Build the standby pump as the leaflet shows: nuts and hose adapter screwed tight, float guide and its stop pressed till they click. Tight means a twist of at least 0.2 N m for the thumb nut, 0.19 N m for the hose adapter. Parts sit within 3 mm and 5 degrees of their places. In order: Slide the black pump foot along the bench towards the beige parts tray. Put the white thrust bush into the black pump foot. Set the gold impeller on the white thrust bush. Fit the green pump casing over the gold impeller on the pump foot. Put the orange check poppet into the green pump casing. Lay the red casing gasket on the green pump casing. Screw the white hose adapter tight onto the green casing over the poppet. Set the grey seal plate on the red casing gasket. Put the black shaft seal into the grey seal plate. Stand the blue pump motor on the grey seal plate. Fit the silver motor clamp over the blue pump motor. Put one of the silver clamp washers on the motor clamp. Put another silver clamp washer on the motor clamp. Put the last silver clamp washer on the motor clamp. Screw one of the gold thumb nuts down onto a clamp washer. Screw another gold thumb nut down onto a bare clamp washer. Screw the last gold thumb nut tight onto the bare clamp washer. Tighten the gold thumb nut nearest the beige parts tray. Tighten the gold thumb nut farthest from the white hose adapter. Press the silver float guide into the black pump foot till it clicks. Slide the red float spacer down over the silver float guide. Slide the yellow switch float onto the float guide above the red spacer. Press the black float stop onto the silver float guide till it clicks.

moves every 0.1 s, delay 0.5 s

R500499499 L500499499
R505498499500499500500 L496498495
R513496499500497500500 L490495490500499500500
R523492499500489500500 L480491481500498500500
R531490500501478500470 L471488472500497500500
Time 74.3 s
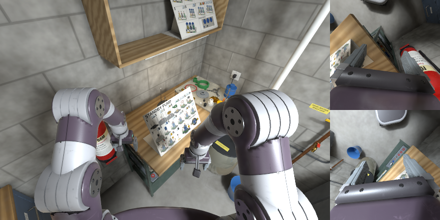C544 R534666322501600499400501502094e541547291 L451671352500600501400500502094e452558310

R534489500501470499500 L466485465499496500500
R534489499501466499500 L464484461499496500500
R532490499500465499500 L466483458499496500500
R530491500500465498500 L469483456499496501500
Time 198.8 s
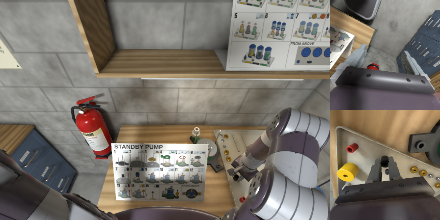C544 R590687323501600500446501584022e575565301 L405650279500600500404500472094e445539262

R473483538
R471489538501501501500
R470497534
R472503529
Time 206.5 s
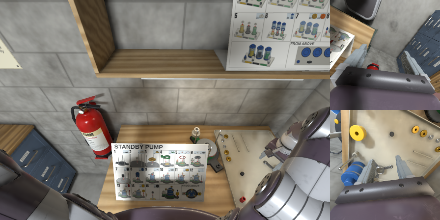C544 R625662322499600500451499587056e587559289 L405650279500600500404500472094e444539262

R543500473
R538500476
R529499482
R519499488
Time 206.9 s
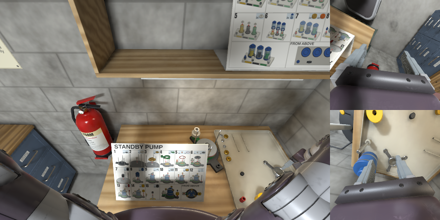C544 R645663310499600500452499588056e598563284 L404650279500600500404500472094e444539262

R509499494
hold
R499499500
hold
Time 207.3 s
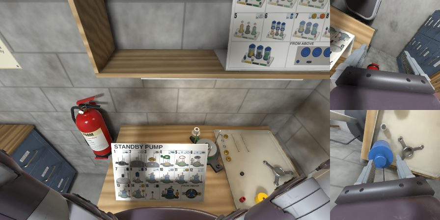C544 R661663300499600500452499588056e606569279 L404650279500600500404500472094e444539262

hold
hold
hold
hold
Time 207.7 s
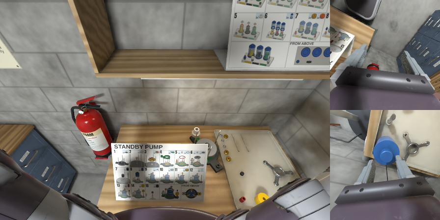C544 R663663298499600500452500588056e608570279 L404650279500600500404500472094e444539262

hold
R497505501
R496513501
R496519501
R498521500
R499518500
R499513500
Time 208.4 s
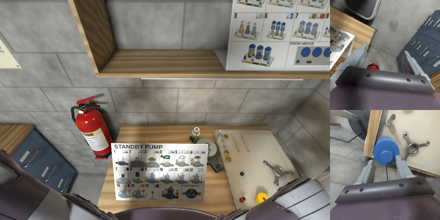C544 R663664299499600500452500588056e608571279 L404650279500600500404500472094e444539262

R499506500
hold
hold
R499499499500500499460
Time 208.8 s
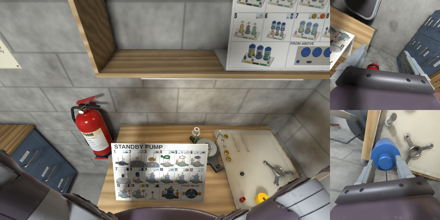C544 R662673299499600500452500588056e610575280 L404650279500600500404500472094e444539262

R499500500500500499460
R499500499500500500461
hold
hold
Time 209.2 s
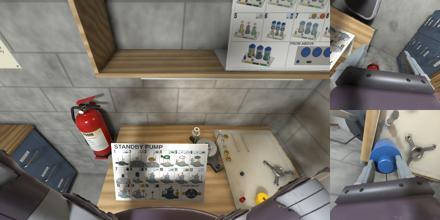C544 R662674299499600500452500588056e610576280 L404650279500600500404500472094e444539262

hold
hold
hold
R499493499
R497486500
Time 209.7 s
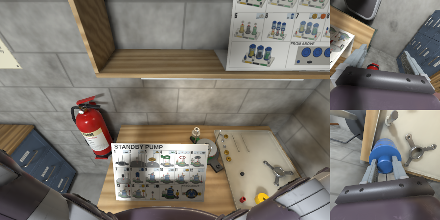C544 R662674299500600500452500588039e610576280 L405650279500600500404500472094e444539262

R492481505
R483478510
R471477517
R463472523
R458473525500499500500
R456476526
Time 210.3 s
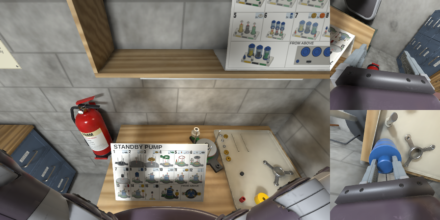C544 R660672300499600500452500588039e607573280 L404650279499600500404499472094e443539262

R455478526500499501500
R455480526
R454483526501499500500
R452484526501499500500
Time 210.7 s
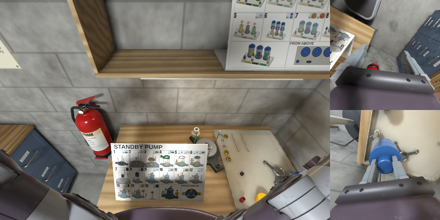C544 R646663309500600500452501588039e597563283 L404650279500600500404500472094e444539262

R451486526
R452488525500499501500
R452488525
R452487526501499500500
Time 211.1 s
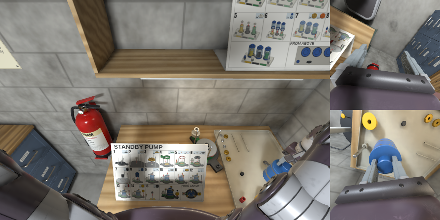C544 R627657320500600500451500587039e585556287 L404650279500600500404500472094e444539262

R452486527501499500500
R452487526
R454488526501499501500
R457489526
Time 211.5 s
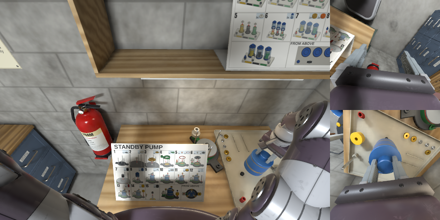C544 R607653331500600499450501586039e574552290 L404650278500600500404500472094e444539262

R464492523
R470494520
R472495518500500500500
R473495519
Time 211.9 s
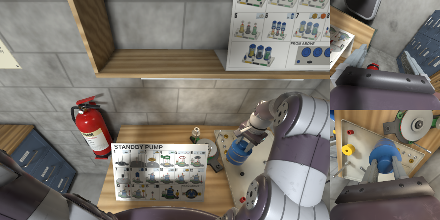C544 R588650343500600500448500586039e565551293 L405650278500600500404500472094e445539262

R474496518
R475495516
R480495513
R485496510
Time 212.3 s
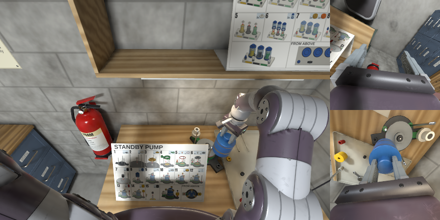C544 R574649353500600499448501586039e559552298 L405650278500600500404500472094e445539262

R492495505
hold
R500495499
hold
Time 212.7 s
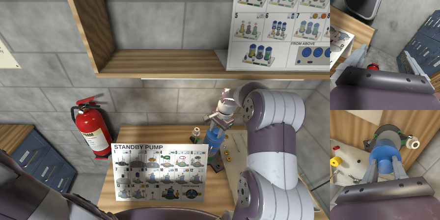C544 R564649360500600499448501586039e555554302 L405650278500600500404500472094e445539262

hold
hold
R500495498
R500495497
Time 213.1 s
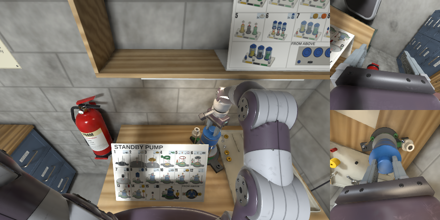C544 R562649362500600500448500586039e554555304 L405650278500600500404500472094e445539262

hold
R500495498
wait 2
R500496498
R501498498
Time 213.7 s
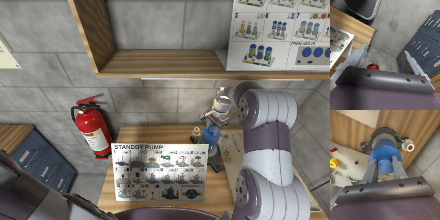C544 R562649361500600500448500586039e554555303 L405650278500600500404500472094e445539262

R501500498
R501501499
R501501499
R500501498
R500501498
R500501498
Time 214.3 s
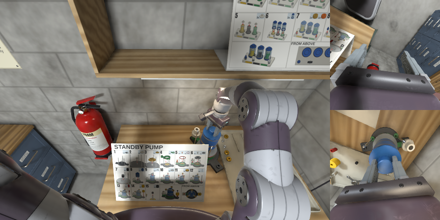C544 R562650361500600500448500586039e555555304 L405650278500600500404500472094e445539262

R500500499
R500500498
R500500498
R500501498
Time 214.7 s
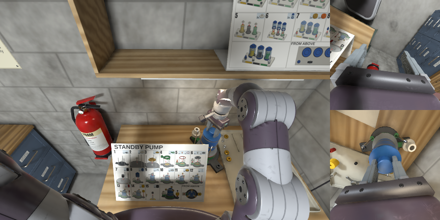C544 R562653361500600500448500586039e555556305 L405650278500600500404500472094e445539262

R500501499
R500501499
R500501498
R500501498
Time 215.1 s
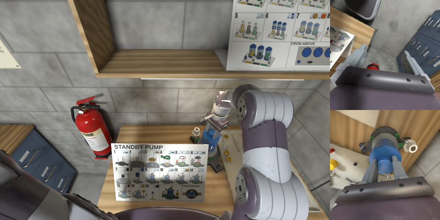C544 R563655361500600500448500586039e555557306 L405650278500600500404500472094e445539262

R500501498
R500501498
R500500499
R500501498
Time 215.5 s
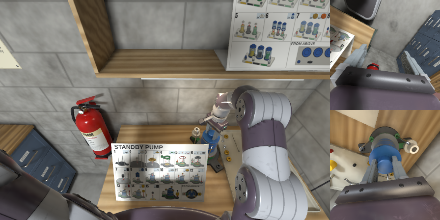C544 R563658361500600500448500586039e555558307 L405650278500600500404500472094e445539262

R500501498
R501495499
R501495499
hold
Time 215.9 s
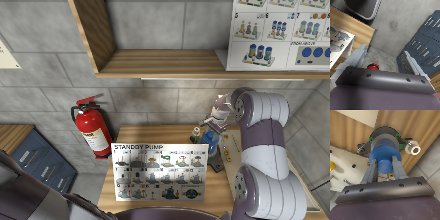C544 R563660361500600500448500586039e555559308 L405650278500600500404500472094e445539262

hold
hold
hold
R500499498500500500517
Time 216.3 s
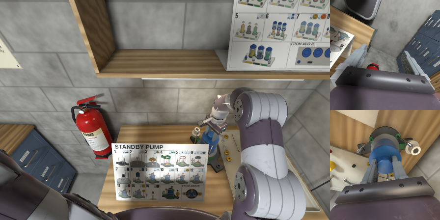C544 R563660361500600499448500586039e556559308 L405650278500600500404500472094e445539262

hold
hold
hold
R500498499
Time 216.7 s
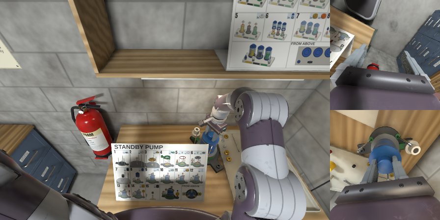C544 R563660361500600500448500586039e555559308 L405650278500600500404500472094e445539262

R500490499
R501483499
R504482498
R509485496
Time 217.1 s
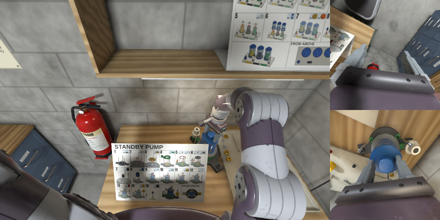C544 R563660362500600500448500586056e556559308 L405650279500600500404500472094e445539262

R520488492
R533492489
R544496485500499500500
R550500483500499500511
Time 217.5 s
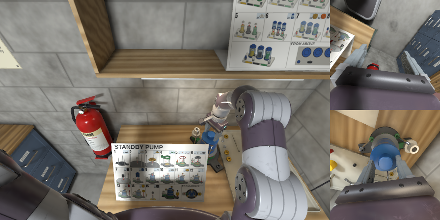C544 R563655361500600500448500586056e556557306 L405650279500600500404500472094e445539262

R552507483500499499500
R551514483
R549520483500499499500
R547525483500499499500
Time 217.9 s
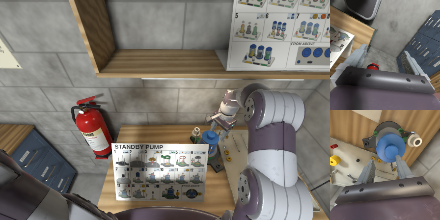C544 R574651358499600500448500586056e561555302 L405650279500600500404500472094e445539262

R545528484
R544530484500499499500
R544531484
R545530485501499498500
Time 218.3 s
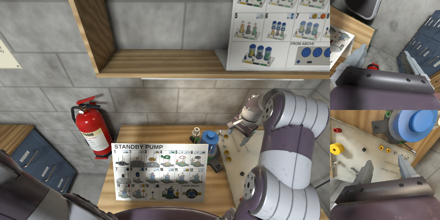C544 R595655351499600500447499585067e572558301 L405650279500600500404500472094e445539262

R545528484501499498500
R545526483500499499500
R546525483500499499500
R547523484
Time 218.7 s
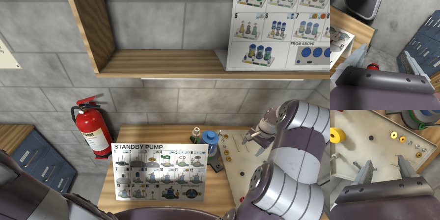C544 R614667344498600500445499584067e585566302 L405650279500600500404500472094e444539262

R545520484
R540517486
R529512490
R517507494
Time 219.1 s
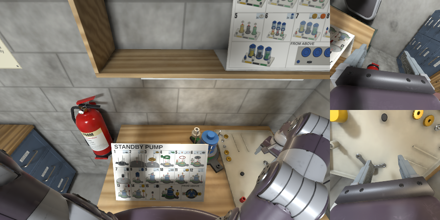C544 R634679337499600500444499583067e598578301 L405650279500600500404500472094e444539262

R508502497
hold
hold
hold
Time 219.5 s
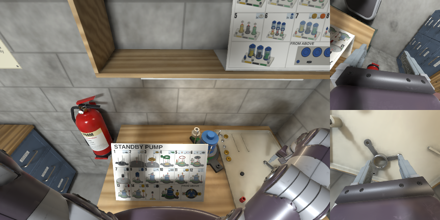C544 R652688331499600500444499583067e608590299 L404650279500600500404500472094e444539262

hold
hold
R498499500
hold
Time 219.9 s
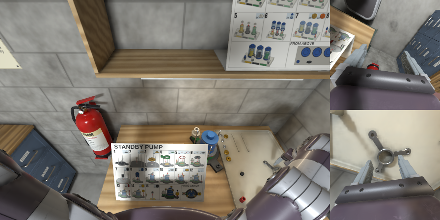C544 R655689330499600500444499583067e609591298 L404650279500600500404500472094e444539262

R499499500
hold
hold
R499504500
R499510501
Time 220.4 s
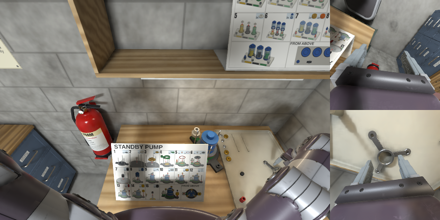C544 R655689330500600500444500583067e609591298 L404650279500600500404500472094e444539262

R499515501
R500517500
R500515500
R499510499
R499504499500499499500
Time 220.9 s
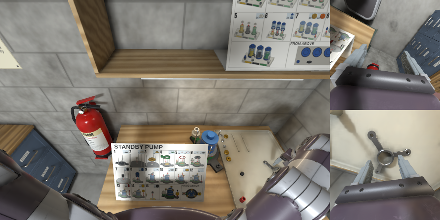C544 R655692330500600500444499583067e609593299 L404650279500600500404500472094e444539262

hold
R499499500
R499499500500500500460
R499499500500500500460
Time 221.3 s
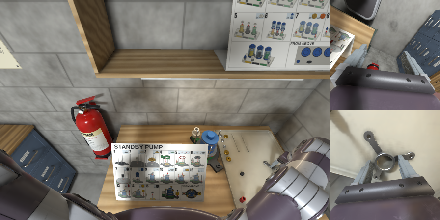C544 R655698330499600500444499583067e610598299 L404650279500600500404500472094e444539262

R499499499500500500460
R499499499500501500490
R499499499500500500490
R499499499500500500490
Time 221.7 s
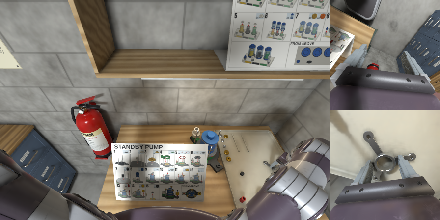C544 R655699330500600500443500582063e610598300 L404650279500600500404500472094e444539262

hold
hold
hold
hold
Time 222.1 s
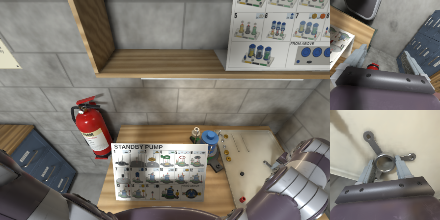C544 R655699330500600500443500582053e610598300 L404650279500600500404500472094e444539262

R498493500
R495487501
R488482504
R478479506500499500500
R468475509500497500500
R461471512500495500500
R457470513500494501500
R456470513500493501500
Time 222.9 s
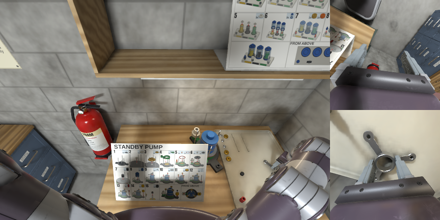C544 R653696331500600500444500583053e608594300 L404650279500600500404500472094e444539262

R457469513500492501500
R457469513500492501500
R457468513500492501500
R458468513500491501500
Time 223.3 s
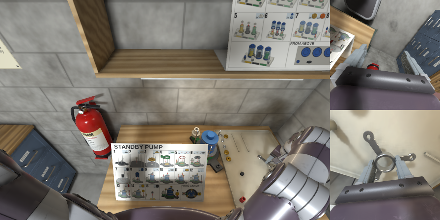C544 R640685335501600500439500579053e599580302 L404650279500600500404500472094e444539262

R458468513500490501500
R458468513500490500500
R457469513500491500500
R456470514500491501500
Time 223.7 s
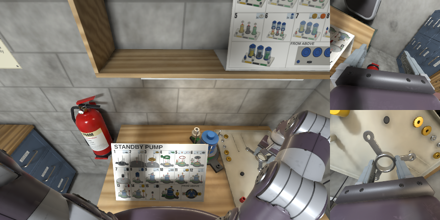C544 R622673341501600500430500572053e586568302 L404650279500600500404500472094e444539262

R455473514500492501500
R454477514500492501500
R452484515500493501500
R451490516500494501500
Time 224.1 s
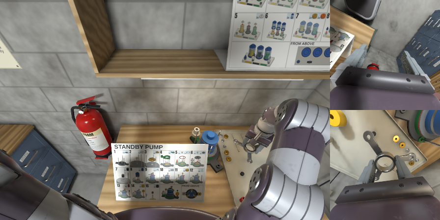C544 R604660347501600500421501561053e574558300 L405650279500600500404500472094e445539262

R452497515500495501500
R457502513500497501500
R468504510
R480503506
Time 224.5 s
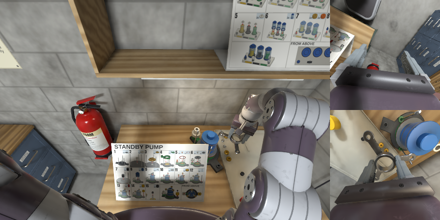C544 R585650354501600500414501551053e563554300 L405650279500600500404500472094e445539262

R491501503
R498500500
R500499499
hold
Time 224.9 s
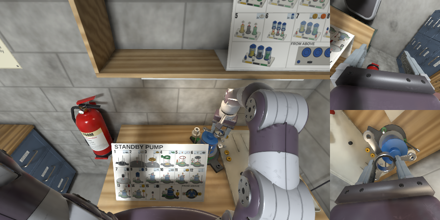C544 R566650360501600500411501546053e556555303 L405650278500600500404500472094e445539262

hold
hold
hold
R501498498
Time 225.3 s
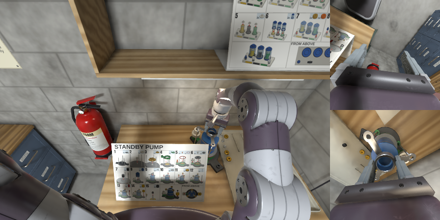C544 R562651361500600500411500546053e555555304 L405650279500600500404500472094e445539262

hold
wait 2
R501500499
R501502500500499500500
R501504500
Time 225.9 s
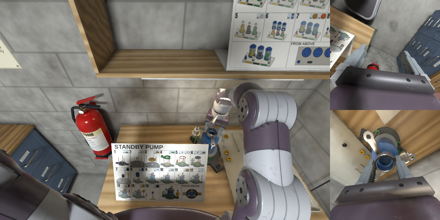C544 R562651361500600500411500546053e555555304 L405650279500600500404500472094e445539262

R501504500
R501504500
R500503499
R500503499
R500504498
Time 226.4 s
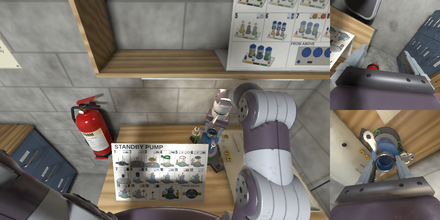C544 R563652361500600500411500545053e555556305 L405650279500600500404500472094e445539262

R500505498
R500505498
R501505498500500500500
R501505497
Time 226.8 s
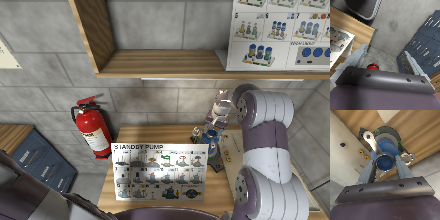C544 R563654362500600500411500545053e555557305 L405650279500600500404500472094e445539262

R501506497
R501506497
R501506497
R501505497
